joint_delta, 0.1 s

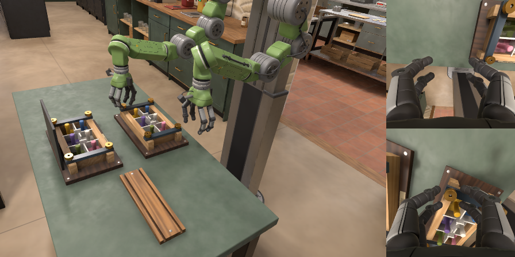R joints -2 8 44 51 134 129 -67, 565 -179 95, 0 0 -100, -92 -39 0, 37, tips 18 -26 147, 18 27 147, -18 25 146, -18 -25 146. L joints 0 -33 84 61 122 146 -147, 440 199 167, 0 0 -100, 3 -100 0, 69, tips 18 43 147, 18 -43 146, -18 -42 146, -18 42 147. Torso joints 832. Base. Camera 964 850 697, -51 -66 -55, -82 57 9

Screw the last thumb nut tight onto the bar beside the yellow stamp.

R496465550478511483204499t500499500i500500500m500500500r500500500 L500499500501500500500501t500500500i500500500m500500500r500500500 B500500500
